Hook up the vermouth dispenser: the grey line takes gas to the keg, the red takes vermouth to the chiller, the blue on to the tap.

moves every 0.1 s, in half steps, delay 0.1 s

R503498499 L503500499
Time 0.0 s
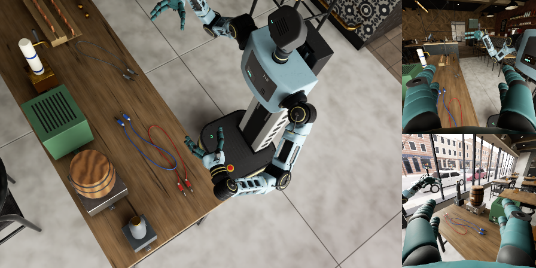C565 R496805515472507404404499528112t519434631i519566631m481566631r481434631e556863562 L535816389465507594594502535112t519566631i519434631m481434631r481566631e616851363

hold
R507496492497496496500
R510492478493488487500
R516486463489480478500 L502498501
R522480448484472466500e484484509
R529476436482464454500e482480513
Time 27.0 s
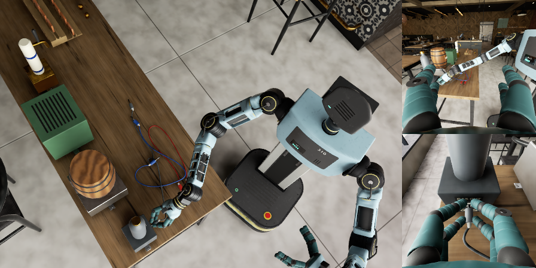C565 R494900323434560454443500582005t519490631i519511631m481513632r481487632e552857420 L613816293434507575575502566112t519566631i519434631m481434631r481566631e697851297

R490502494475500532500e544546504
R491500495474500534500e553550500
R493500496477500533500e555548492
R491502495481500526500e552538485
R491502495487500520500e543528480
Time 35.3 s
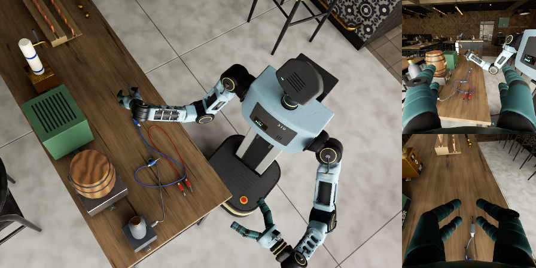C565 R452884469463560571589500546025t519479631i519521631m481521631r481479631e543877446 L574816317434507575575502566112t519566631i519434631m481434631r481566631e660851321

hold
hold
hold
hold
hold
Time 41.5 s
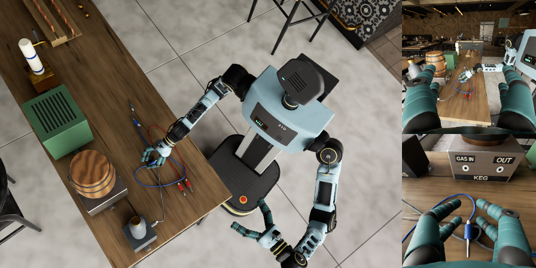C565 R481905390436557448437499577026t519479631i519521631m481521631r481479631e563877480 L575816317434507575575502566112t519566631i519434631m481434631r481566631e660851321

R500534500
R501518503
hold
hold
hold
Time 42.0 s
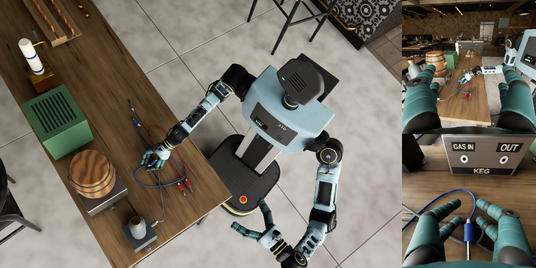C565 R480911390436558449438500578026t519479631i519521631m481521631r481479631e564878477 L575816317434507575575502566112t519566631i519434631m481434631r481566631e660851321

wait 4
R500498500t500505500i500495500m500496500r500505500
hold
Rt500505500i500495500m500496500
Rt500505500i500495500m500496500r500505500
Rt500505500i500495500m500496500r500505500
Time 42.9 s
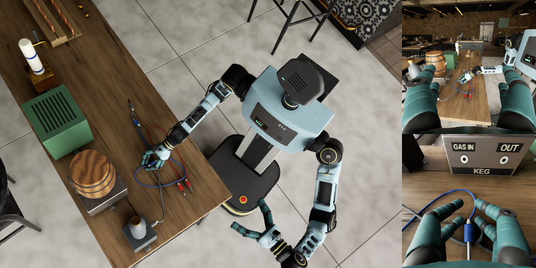C565 R480911390436558449438500578017t519484631i519516631m481518631r481483631e564878477 L575816317434507575575502566112t519566631i519434631m481434631r481566631e660851321

Rt500505500i500495500m500496500
Rt500505500i500495500m500496500r500505500
Rt500505500i500495500m500496500r500505500
Rt500505500i500495500m500496500
Rt500505500i500495500m500496500r500505500
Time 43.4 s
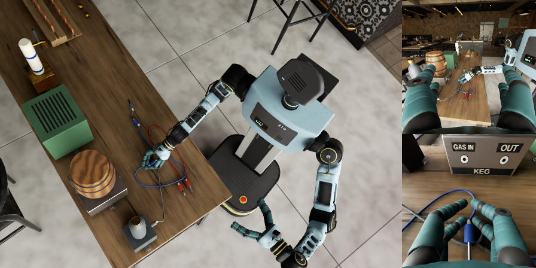C565 R480911390436558449438500578002t519491631i519510631m481513631r481489631e564878477 L575816317434507575575502566112t519566631i519434631m481434631r481566631e660851321

Rt500505500i500495500m500495500r500499500
Rt500506500i500494500m500495500r500499500
Rt500506499i500493499m500494499
Rm500493499
Rt500507496i500490495m500493497r500508497
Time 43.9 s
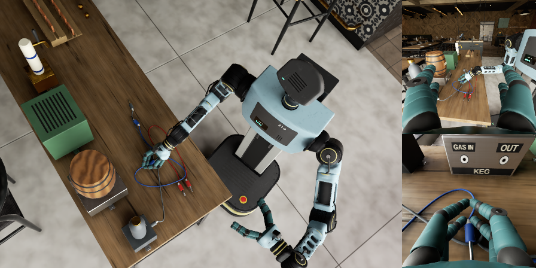C565 R480911390436558449438500578000t519495633i519508633m481510632r481488632e564878477 L575816317434507575575502566112t519566631i519434631m481434631r481566631e660851321

Rt500517491i500475486m500479489r500523489
Rt500526483i500462472m500466476r500537476
Rt500532476i500455460m500458464r500544465
Ri500455459m500458463
Rr500542465
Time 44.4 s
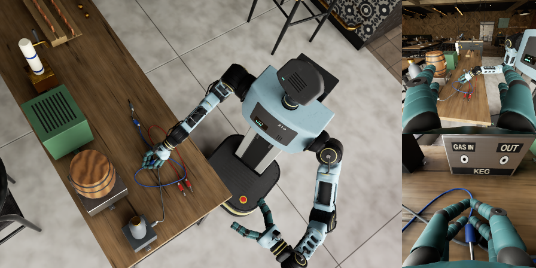C565 R480911390436558449438500578000t519498631i519507633m481508632r481491631e564878477 L575816317434507575575502566112t519566631i519434631m481434631r481566631e660851321

R499500502e492500502
R490498494e481500497
R476496486m500458464
R454492479
R438490480
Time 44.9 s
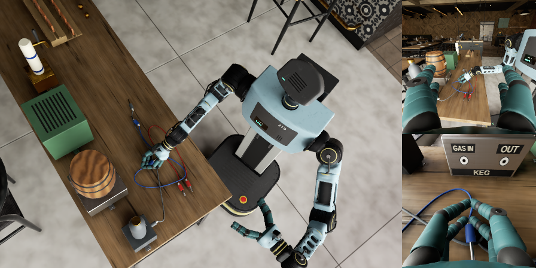C565 R478910388436558449438500578000t519498631i519507633m481508631r481491631e562878476 L575816317434507575575502566112t519566631i519434631m481434631r481566631e660851321

R428488494500504500500
R424488513500508500500
R429490534499520502500
R435492551499532502500e496506475
R446496561500540500500
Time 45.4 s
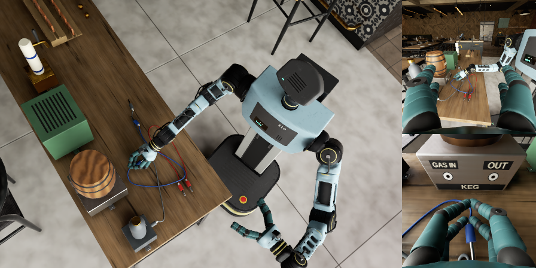C565 R463909388434557452442500581000t519498631i519507633m481508631r481491631e552878471 L575816317434507575575502566112t519566631i519434631m481434631r481566631e660851321

R452496567500542500500
R455498573500540500500
R458500575502538501500
R459500578502538501500e507504479
R462500577501536503500
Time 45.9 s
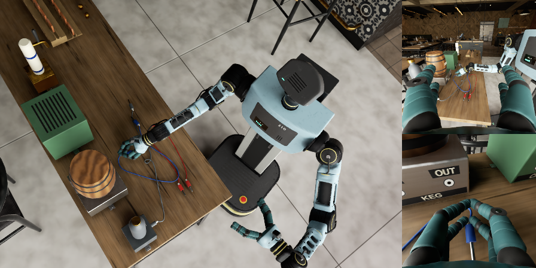C565 R451908403423558473467500594000t519498631i519507633m481508631r481491631e554880466 L575816317434507575575502566112t519566631i519434631m481434631r481566631e660851321

R462500577499534502500
R464500578500534500500
R463500580502532501500
R463500580502532501500e488500489
R464502578502530501500e483498493
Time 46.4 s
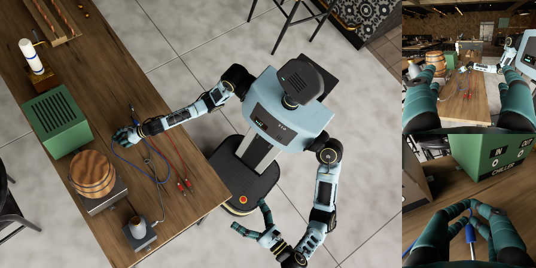C565 R442908421418557493492500600000t519498631i519507633m481508631r481492631e554880462 L575816317434507575575502566112t519566631i519434631m481434631r481566631e660851321

R464500578500530500500
R464500578500526500500
R464500578500520500500
R465500572502514501500t500530478m500464468r500537468
R468500562502510501500m500464468
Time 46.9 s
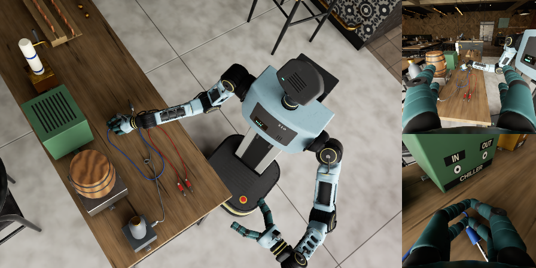C565 R434909439419557510512500599000t519498631i519507633m481503629r481495629e550879462 L575816317434507575575502566112t519566631i519434631m481434631r481566631e660851321

R476498548e480492516
R482498536t500530477e484492516
R490498522m500463467e491494513
Rt500514490i500473482m500480487r500520487
Rt500510493i500478486m500485491r500515491
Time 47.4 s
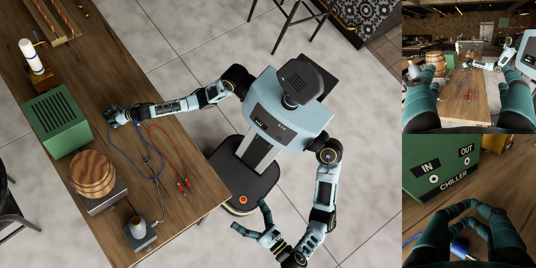C565 R429909449419557514517499599000t519498631i519507633m481504630r481495630e546878465 L575816317434507575575502566112t519566631i519434631m481434631r481566631e660851321

Rt500508494i500481488m500488492r500512492
Rt500506496i500487492m500492495r500508495
R502496501t500502498i500494496m500499498r500502498
R504486500500496500500t500497500i500499498m500503500r500497500
R507474499500488500500t500488500i500509499m500512501r500489501
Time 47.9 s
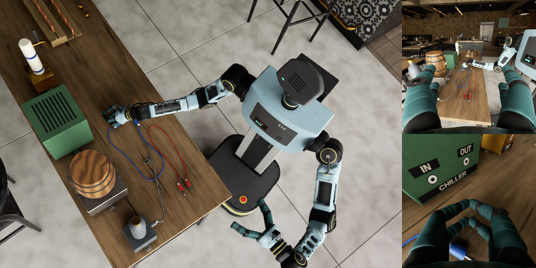C565 R428909449419557514517499599000t519495630i519507631m481506629r481493629e546877465 L575816317434507575575502566112t519566631i519434631m481434631r481566631e660851321

R509470500500478500500t500482501i500517501m500517502r500484502
R512470500497468501500i500517501r500486502
R514476499497460501500i500511501
R515478497498456499500t500498500i500504500r500497500
R518482496500454500500m500501500e495460591
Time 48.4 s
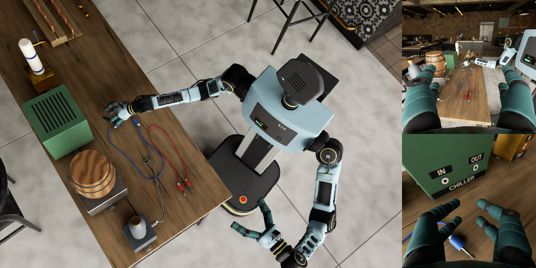C565 R431903448418557497496500600030t519477631i519523632m481522631r481478631e548876475 L575816317434507575575502566112t519566631i519434631m481434631r481566631e660851321

R519484495500454500500t500501500i500499500e490450593
R522488494500454500500t500501500m500499500r500501500
R522490494498454499500t500501500
R522492494498454499500
R522492494498454499500t500501500
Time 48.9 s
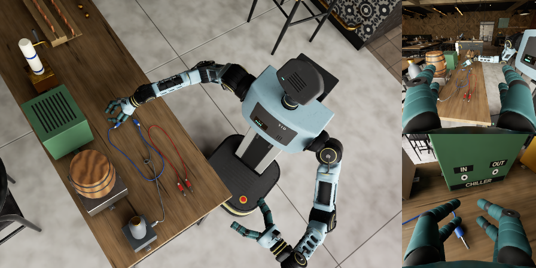C565 R435900446424557469462500593028t519478631i519522632m481522631r481478631e547865494 L575816317434507575575502566112t519566631i519434631m481434631r481566631e660851321

R521494495498454499500t500501500i500499500m500499500r500501500
R519496495498454499500
R516498495501456498500
R514500496500458500500
R512500495500460500500e489504491
